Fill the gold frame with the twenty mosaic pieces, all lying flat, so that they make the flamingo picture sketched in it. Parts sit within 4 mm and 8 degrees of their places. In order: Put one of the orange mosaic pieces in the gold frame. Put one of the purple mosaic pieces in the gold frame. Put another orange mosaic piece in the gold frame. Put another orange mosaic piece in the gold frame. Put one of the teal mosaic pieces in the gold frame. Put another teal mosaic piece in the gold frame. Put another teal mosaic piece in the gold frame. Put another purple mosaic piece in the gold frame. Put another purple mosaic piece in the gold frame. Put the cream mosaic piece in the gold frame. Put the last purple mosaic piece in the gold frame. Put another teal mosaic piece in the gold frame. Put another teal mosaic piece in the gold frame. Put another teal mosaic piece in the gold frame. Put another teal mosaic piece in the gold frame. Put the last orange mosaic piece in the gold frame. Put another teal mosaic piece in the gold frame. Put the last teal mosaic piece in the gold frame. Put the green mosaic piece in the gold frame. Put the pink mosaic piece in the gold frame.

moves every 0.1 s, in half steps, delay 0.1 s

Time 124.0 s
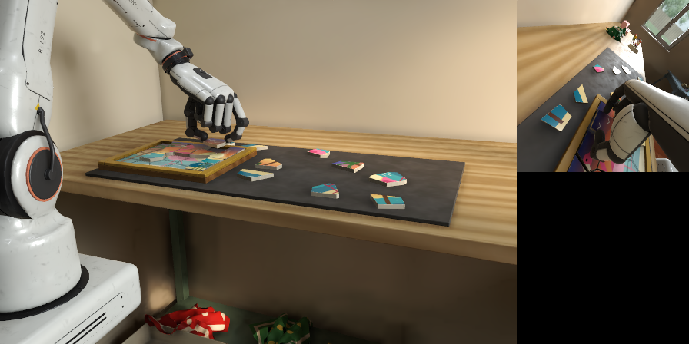C517 R472568527500600500592500460028t523533655i524600657m509564589r485561580l469559572e420467442

hold
R501502498
R501506498
R501510498
R501510498501500498500
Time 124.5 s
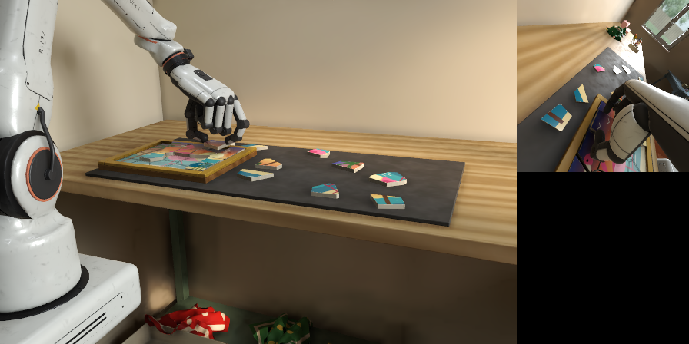C517 R472570527500600500592500460028t523533655i524600657m509564589r485561580l469559572e420467442

R499508497
R499504497t500507498i501492497
Rt500502499i500497499
Rt500499500i500501500l500500501
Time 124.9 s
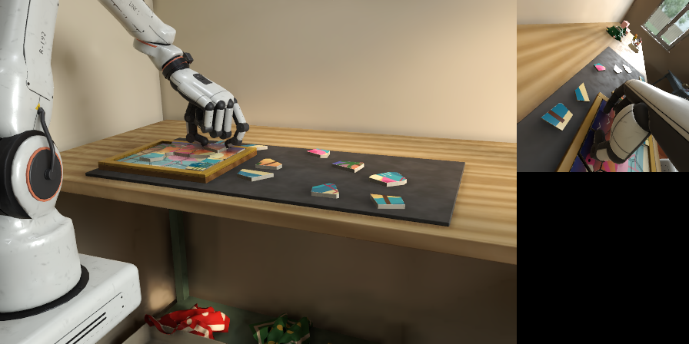C517 R472571527501600500592500460028t523533655i524600657m509564589r485561580l469559572e420467442

Ri500502500l500500501
Rt500498500l501500500
Rt500499500i500501500m500499505r500498503l501498503
Rm500498510r500498504l500499504
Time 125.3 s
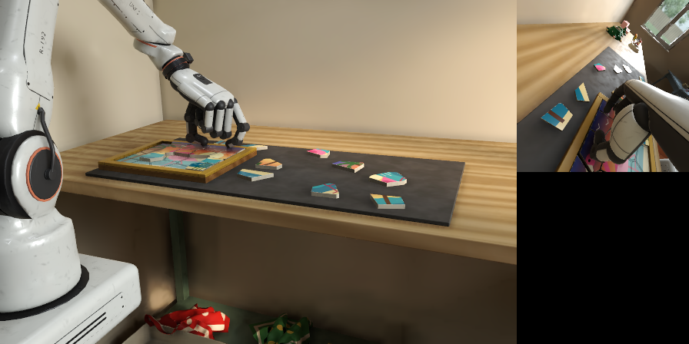C517 R472571527501600500592500460030t523531655i524601657m509564589r485561580l469559572e420467442

Rt500501500m500497511r500497509l500498504
R501492498m500499510r500500506l501498507
R502484496m500500506r500499504
R507482490m500501504r500500503l501500504
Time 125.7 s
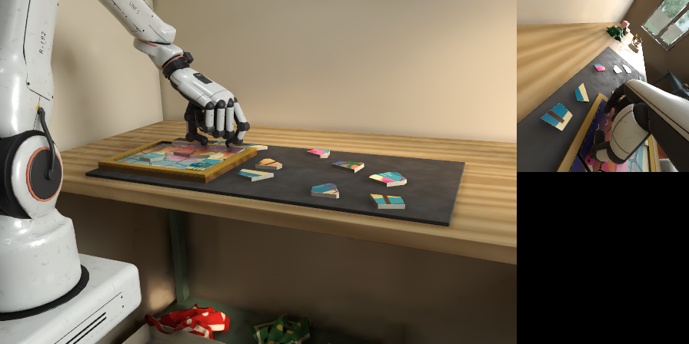C517 R472570527501600500592500460028t523532655i524601657m509561602r485559588l469556579e420467442

R517484482500498500500r500500503l501500503
R534490465500496500500r500500503
R547496449500494500500m500500501r500500503l501500502
R562498432500492500500r500499502
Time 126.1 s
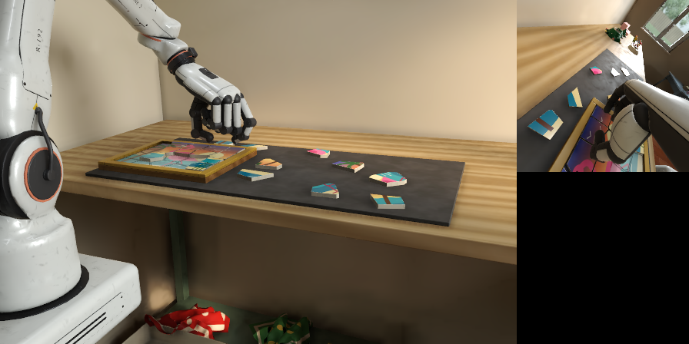C517 R478568522500600500592500462028t523532655i524601657m509562605r486558591l470555583e421465438

R571498422500490500500l500500501
R575498418500490500500r500499501
R575498418501490498500
R578498417499490497500
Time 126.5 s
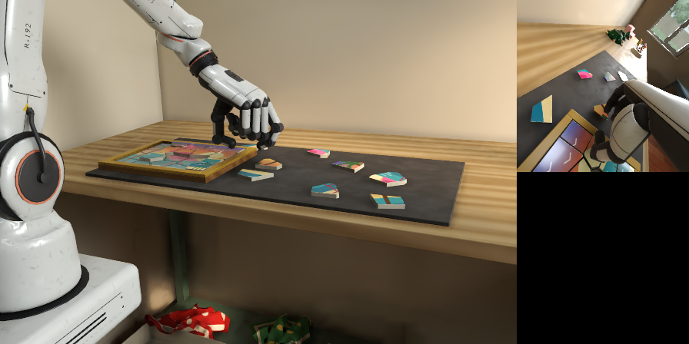C517 R493568506499600500595501469028t523532655i524601657m509562605r486557593l469555584e422461426

R577498419499490497500
R577498419499490497500
R574498420499492497500
R577498419499492497500
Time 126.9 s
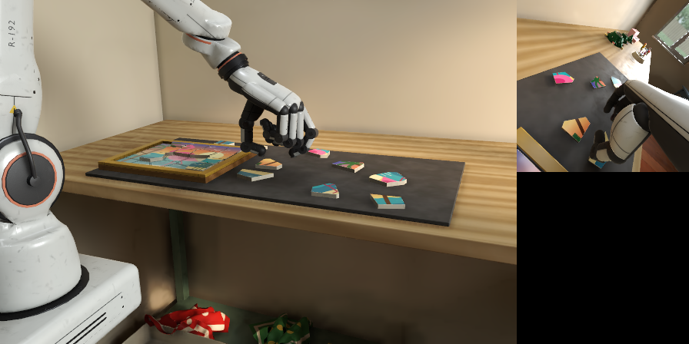C517 R507568490499600500597501476028t523532655i524601657m509562605r486557594l469555585e421459416

R577498419499490497500
R574498420499490497500
R577498419499492497500
R577498419499492497500
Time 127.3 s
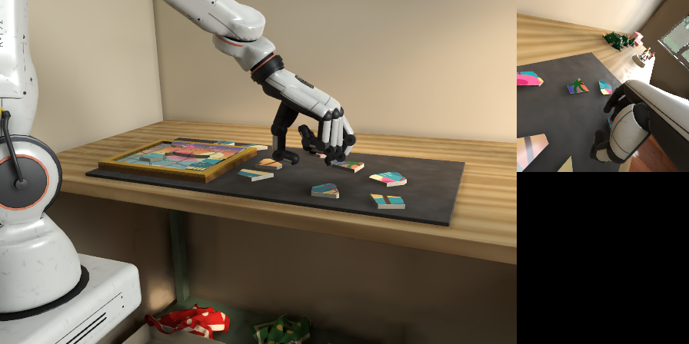C517 R524568473499600500599501484028t523532655i524601657m509562605r486557594l469555585e420459412

R577498419499490497500
R577498419499490497500
R576498420499490497500
R567496430500492496500
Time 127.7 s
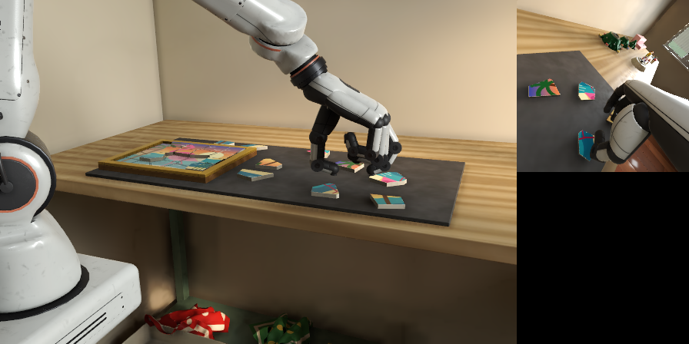C517 R542568453498600500600502492028t523532655i524601657m509562605r486557594l469555585e424459411

R555498442500494496500
R538508460499496497500
R524516476
R509514489
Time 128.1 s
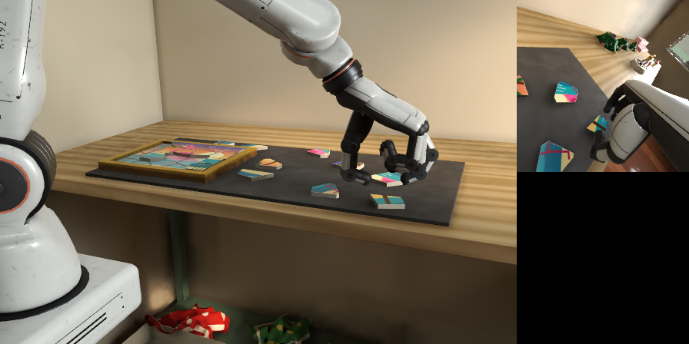C517 R553570442499600500600501497028t523532655i524601657m509562605r486557594l469555585e430460410

hold
hold
hold
hold
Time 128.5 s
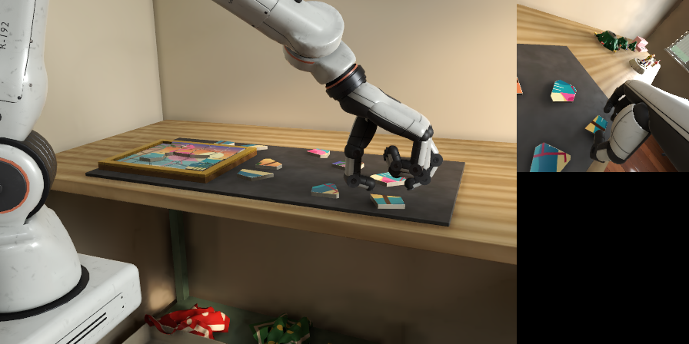C517 R553571441500600500600500497028t523532655i524601657m509562605r486557594l469555585e431460410

hold
R497498501
hold
hold
R499500502
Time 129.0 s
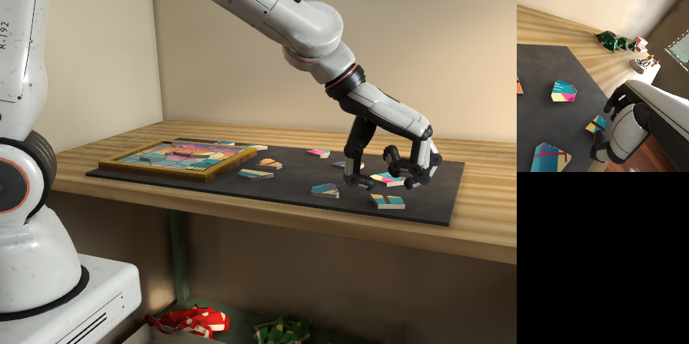C517 R553571441500600500600500497028t523532655i524601657m509562605r486557594l469555585e431460410

hold
hold
R498506499
R498512499500498500500
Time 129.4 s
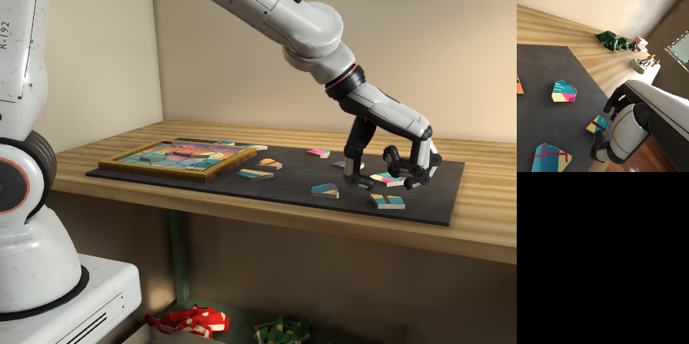C517 R553571442500600500600500497028t523532655i524601657m509562605r486557594l469555585e431460411

R498518499
R500518500
R500514500
R498510499
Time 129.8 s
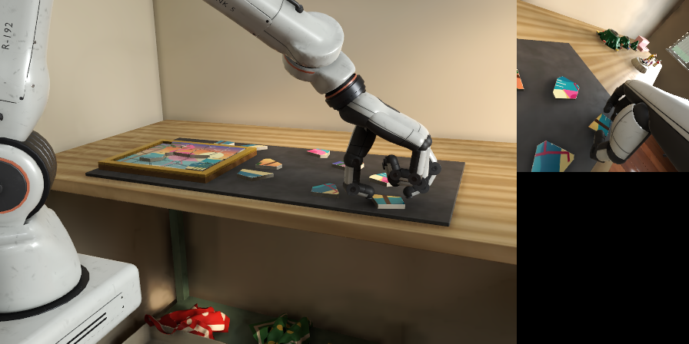C517 R553575442500600500600500498028t523532655i524601657m509562605r486557594l469555585e433461411

hold
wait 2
Rt501502500i500497500
Rt501504500i500495500
Ri500495500
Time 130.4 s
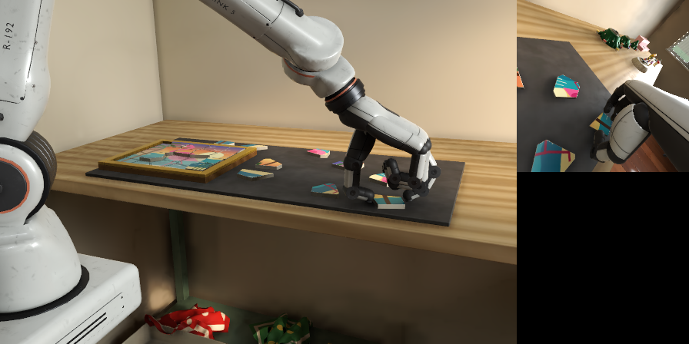C517 R553576441500600500600500498028t523532655i524601657m509562605r486557594l469555585e434461411

Rt500506500i500495500
Rt500500499i500499500
Rt500503498i501497498m500500499r500500499l501500499
Rt501504498i501496498m500500496r500500496l501501497
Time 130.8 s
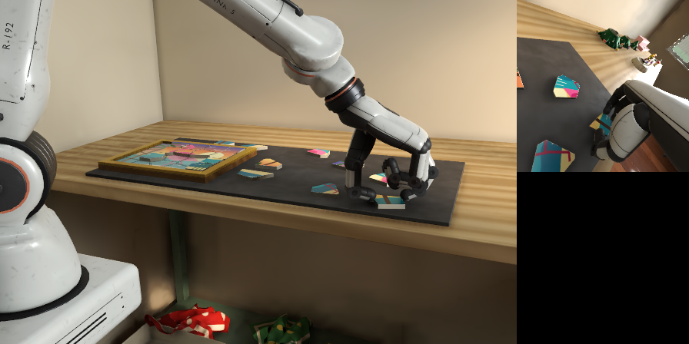C517 R553576442500600500600500498023t524535655i524597657m509562605r486557594l469555585e434461411

Rm500499495l501501496
Rt500505499i500495499m500500495r500500496
Rt500506499m500500495r500500496l500501497
Rt500507498i501494498m500500496r500501496l500501497
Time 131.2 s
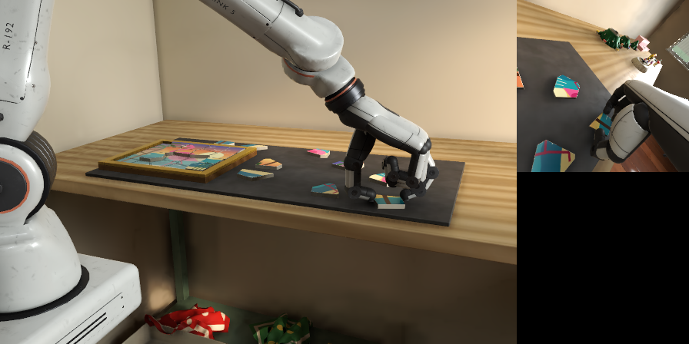C517 R553576442500600500600500498023t524535655i524596656m509562600r486557589l470556581e434461411

Rm500500496r500501496l500501497
Rt500508498i501493498m500500496r500501496l500501497
R500498500
R500496500t501509497i501491497m500501496r500501497l500501497
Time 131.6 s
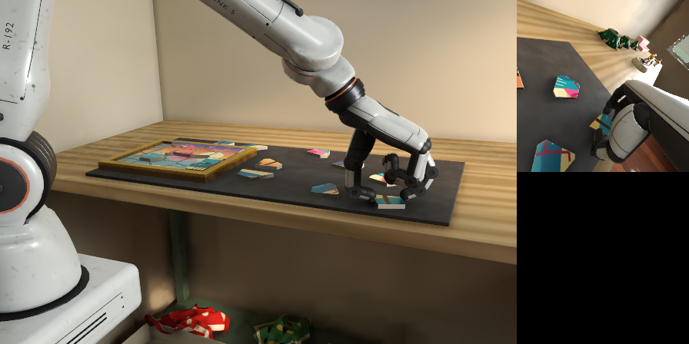C517 R553576442500600500600500498022t524535655i524596656m509562594r486558584l469558576e434461411

hold
R497494501t501510497m500501497r500501497l500501497
R497492501
R500484500m500501498r499502498
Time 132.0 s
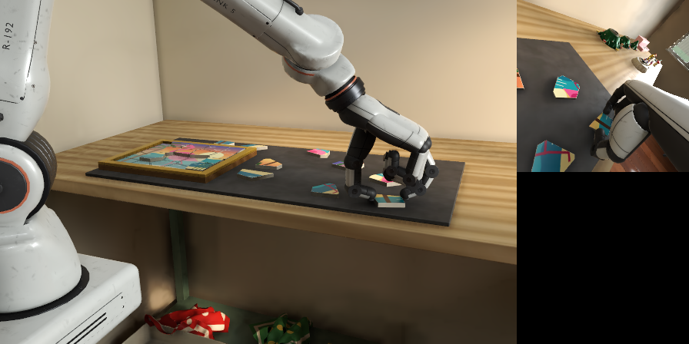C517 R553575442500600500600500498023t524535655i524596657m509563591r486559581l469559573e433461411

R497474501
R489468506500502500500
R476468513
R454482528500504500500
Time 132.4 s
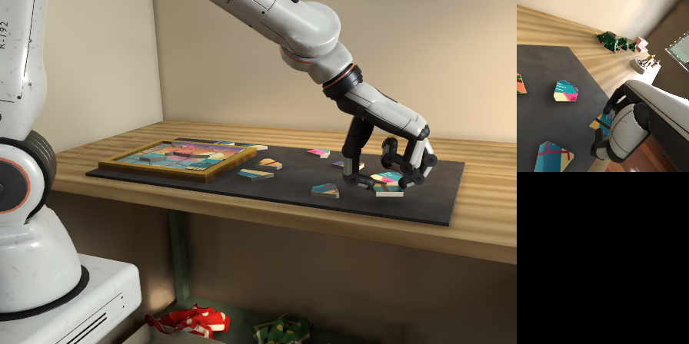C517 R552570443500600500600500497023t524535655i524596657m509564589r485561580l468559573e431460410

R433492542500508500500
R411500556499510502500
R398500563499510502500
R392500567499512502500
